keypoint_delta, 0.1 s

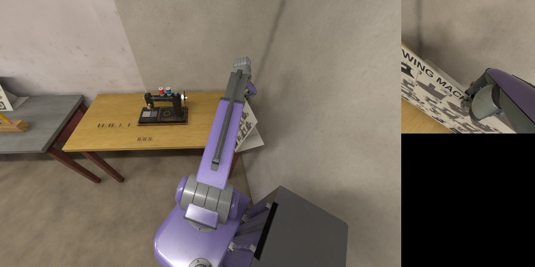R 263 569 716, -22 98 -3, 97 22 13, 0, tips 15 40 122, 24 52 120, 5 52 122, -8 28 66, -17 30 58. Base. Head -55 52. Camera 1670, 0 79 61, 100 0 0

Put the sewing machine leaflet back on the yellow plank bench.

R484498501503500488502500496t504527485i497489495m500486492r500500498l500501499 B500500500
